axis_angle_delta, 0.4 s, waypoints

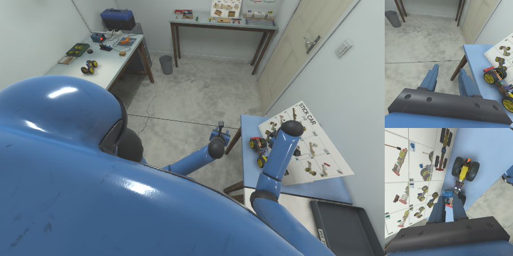R 571 -211 957, 19 -14 -97, -88 42 -23, 21. L 490 75 979, 80 11 -58, 14 -99 0, 49. Base. Camera 88 35 1636, 43 26 -86, 52 -86 0

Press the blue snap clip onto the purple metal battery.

right position: -0.3 0.8 -3.8; rotation: 0.75 -0.15 -0.65 30.7; gripper: 0.0
left position: 0.0 0.0 0.0
base: 0.0 0.0 0.0
